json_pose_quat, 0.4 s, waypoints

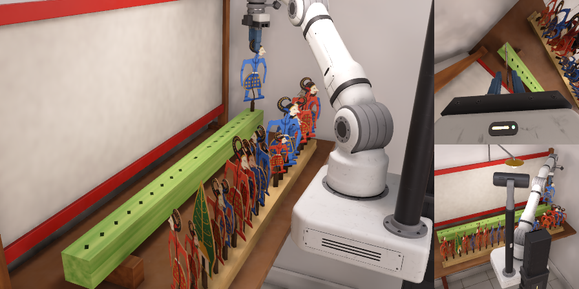R 547 -474 1184, 0 1 -100, -85 52 0, 22. Base. Camera -90 1073 1468, 42 -82 -38, -89 -46 0
{"arm": {"position": [0.547, -0.474, 1.184], "rotation": [0.003, -0.489, 0.872, 0.003], "gripper": 0.022}, "base": [0.000, 0.000, 0.000]}

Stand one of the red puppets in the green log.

{"arm": {"position": [0.558, -0.450, 1.236], "rotation": [0.003, -0.495, 0.869, 0.004]}}
